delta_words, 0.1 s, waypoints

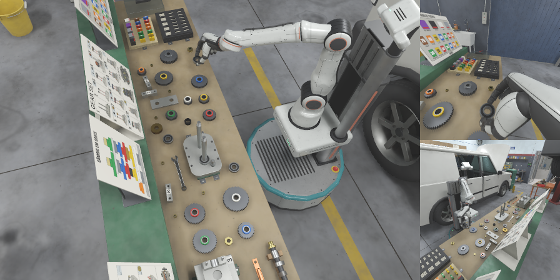R -50 1136 1174, -47 88 -4, -11 -1 99, 23, tips 22 35 176, 22 97 178, 9 64 89, -14 60 80, -31 60 72. Base. Camera 2060, 1 85 52, 100 -1 0

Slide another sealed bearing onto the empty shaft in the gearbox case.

R right 2 up 32 near 71 tipnear 1 ccw 4 close 15t501514497i502486497m500500500r500500500l501500500 B500500500
